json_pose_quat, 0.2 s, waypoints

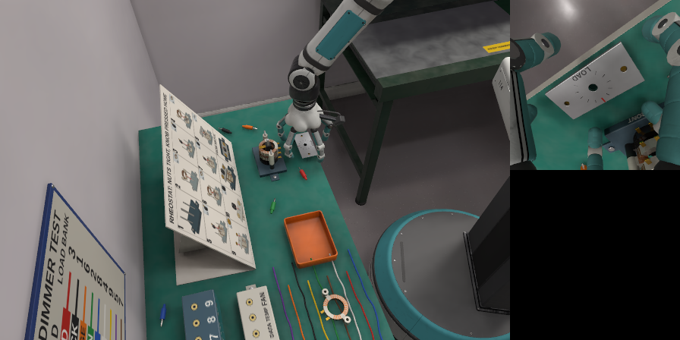R 604 -59 28, -2 0 -100, 93 38 -2, 108, tips 0 -62 147, 72 -24 147, 36 50 147, -36 50 147, -73 -23 147. Camera 555 717 884, 16 -60 -78, -98 -17 -7
{"arm": {"position": [0.604, -0.059, 0.028], "rotation": [0.009, -0.558, -0.830, 0.008], "gripper": 0.108, "thumb": [0.000, -0.062, 0.147], "index": [0.072, -0.024, 0.147], "middle": [0.036, 0.050, 0.147], "ring": [-0.036, 0.050, 0.147], "little": [-0.073, -0.023, 0.147]}}

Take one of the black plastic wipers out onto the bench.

{"arm": {"position": [0.604, -0.059, 0.038], "index": [0.069, -0.023, 0.147], "little": [-0.070, -0.022, 0.147]}}
